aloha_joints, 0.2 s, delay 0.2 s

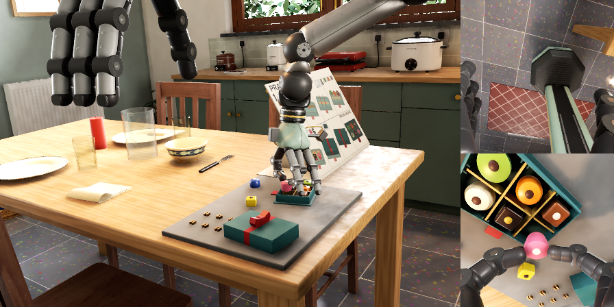R joints 98 62 -123 96 -55 7 -18, 516 -378 56, 7 16 -98, -78 62 5, 20, tips 0 -20 129, 23 93 136, 0 18 131, -23 93 136. L joints -26 139 50 123 -73 41 -109, 424 237 388, 0 0 -100, 0 -100 0, 126, tips 0 76 145, 23 -74 147, 0 -74 147, -23 -74 147. Torso joints 721. Base. Camera 172 562 424, 44 -85 -28, -89 -44 -7
[-0.448, 2.420, 0.866, 2.139, -1.274, 0.724, -1.909, 1.00, 0.000, 0.076, 0.145, 0.023, -0.074, 0.147, 0.000, -0.074, 0.147, -0.023, -0.074, 0.147, 1.708, 1.077, -2.153, 1.669, -0.957, 0.121, -0.308, 0.16, 0.000, -0.020, 0.129, 0.023, 0.093, 0.136, 0.000, 0.018, 0.131, -0.023, 0.093, 0.136, 0.721, 0.000, 0.000, 0.000]

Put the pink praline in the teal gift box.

[-0.447, 2.420, 0.866, 2.140, -1.274, 0.724, -1.908, 1.00, 0.000, 0.076, 0.145, 0.023, -0.074, 0.147, 0.000, -0.074, 0.147, -0.023, -0.074, 0.147, 1.667, 1.051, -2.155, 1.629, -0.930, 0.124, -0.318, 0.04, 0.000, -0.019, 0.128, 0.023, 0.093, 0.137, 0.000, 0.014, 0.130, -0.023, 0.093, 0.136, 0.721, 0.000, 0.000, 0.000]
